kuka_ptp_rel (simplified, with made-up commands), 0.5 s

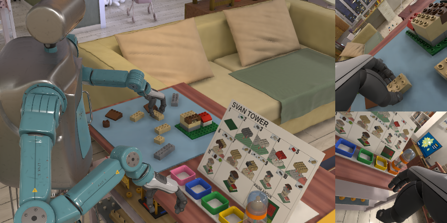R joints -3 60 -1 138 37 -77 42, 385 -321 947, 0 0 -100, 100 0 0, 57, tips 15 10 124, 21 83 125, 4 83 125. L joints -5 46 -4 115 12 -75 61, 407 430 831, 0 1 -100, -80 -60 0, 28, tips 16 -24 124, 21 -67 125, 4 -67 125. Torso joints 338. Base. Camera 308 -1316 1852, 7 86 -50, 100 -8 1

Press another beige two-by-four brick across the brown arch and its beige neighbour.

R: GRIP(57.4)
L: GRIP(10.6)
L: SET_thumb({thumb_x 1.6, thumb_y -14.7, thumb_z -6.5})
L: SET_index({index_x -0.8, index_y 10.6, index_z -3.4})
L: SET_middle({middle_x 0.9, middle_y 7.2, middle_z -1.8})
